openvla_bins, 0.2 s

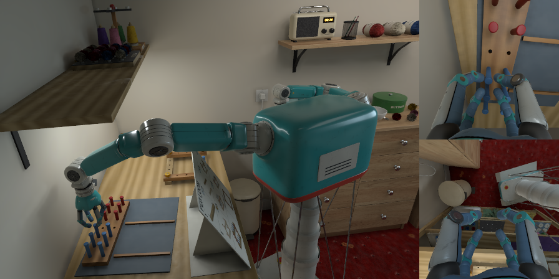R 360 -42 1514, 5 91 42, -55 37 -75, 40, tips 0 -27 123, 27 0 123, 0 26 123, -26 0 123. L -409 290 1029, 5 90 44, 63 -37 68, 26, tips 0 20 123, 20 0 123, 0 -20 123, -20 0 123. Base. Camera 792, -5 -90 -44

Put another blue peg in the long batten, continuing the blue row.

128 128 128 128 128 128 80 128 128 128 128 128 128 128 128 128 128 128 128 128 140 133 128 128 128 53 128 128 128 128 128 128 128 128 128 128 128 128 128 128 128
